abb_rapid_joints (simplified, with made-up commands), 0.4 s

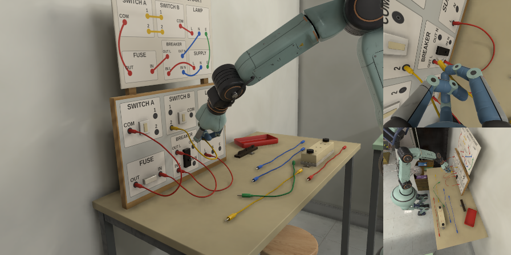R joints -23 -1 111 122 -39 81, 525 81 181, 63 -26 -73, -70 22 -68, 13, tips 0 28 103, 7 0 142, -7 -1 142. Torso joints 92. Base. Camera -84 804 425, 65 -73 -21, -75 -66 -6
MoveAbsJ [-23.0,-0.9,110.7,121.8,-39.3,80.7], v10, fine, tool0;
g_MoveTo 12.6;
Set_thumb [0.0,28.3,102.8];
Set_index [7.2,-0.3,141.5];
Set_middle [-7.3,-0.7,141.5];
Set_torso [92.5];
Set_base [0.0,0.0,0.0];

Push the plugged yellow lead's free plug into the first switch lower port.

MoveAbsJ [-28.7,0.8,104.9,125.5,-35.1,64.3], v300, fine, tool0;
g_MoveTo 11.8;
Set_thumb [0.0,28.1,102.3];
Set_index [-6.5,-1.5,133.8];
Set_middle [7.0,-2.5,133.7];
